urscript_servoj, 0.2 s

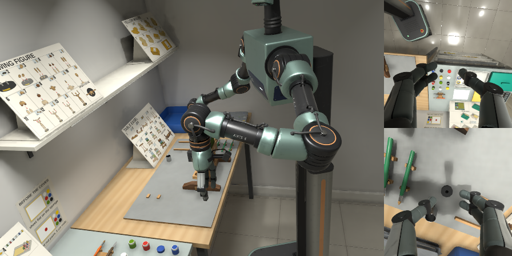R joints 1 40 63 43 -71 -26, 375 -555 77, 0 0 -100, 99 13 0, 44, tips 0 -31 146, 12 30 146, -12 30 146. L joints 9 67 116 73 -108 -86, 409 434 417, 0 1 -100, 35 94 1, 41, tips 0 29 145, 12 -29 147, -12 -28 146. Torso joints 931. Base. Camera 439 1212 992, -2 -91 -42, -99 9 -15
servoj([0.0114, 0.7056, 1.1057, 0.7571, -1.2311, -0.4480]) # right
rq_move(167) # right
set_thumb([0.000, -0.031, 0.146]) # right
set_index([0.012, 0.030, 0.146]) # right
set_middle([-0.012, 0.030, 0.146]) # right
servoj([0.1611, 1.1728, 2.0180, 1.2697, -1.8844, -1.4940]) # left
rq_move(173) # left
set_thumb([0.000, 0.029, 0.145]) # left
set_index([0.012, -0.029, 0.147]) # left
set_middle([-0.012, -0.028, 0.146]) # left
set_torso([0.931])
set_base([0.000, 0.000, 0.0000])

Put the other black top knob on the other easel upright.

servoj([0.0013, 0.7123, 1.1110, 0.7664, -1.2270, -0.4476]) # right
rq_move(168) # right
set_thumb([0.000, -0.030, 0.145]) # right
servoj([0.1602, 1.1744, 2.0186, 1.2708, -1.8831, -1.4933]) # left
rq_move(172) # left
set_base([0.000, 0.000, 0.0002])
